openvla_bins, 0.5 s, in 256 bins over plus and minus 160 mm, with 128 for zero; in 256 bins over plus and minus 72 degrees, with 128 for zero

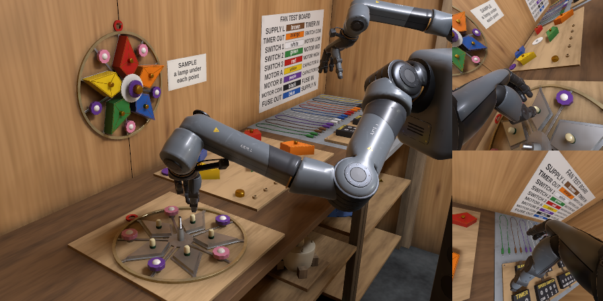R 383 -285 1572, 0 93 36, -30 -34 89, 96, tips 17 -13 122, 29 106 123, 6 107 125, -18 107 121. L -82 128 1073, 5 89 45, 14 44 -89, 22, tips 17 -27 123, 25 -65 125, 6 -65 124, -13 -41 62. Base. Camera 586, 0 -93 -36

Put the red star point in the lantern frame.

128 128 128 128 128 128 255 128 128 128 128 128 128 128 128 128 128 128 128 128 123 126 128 128 128 78 128 136 130 129 118 130 128 135 122 128 128 129 128 128 128
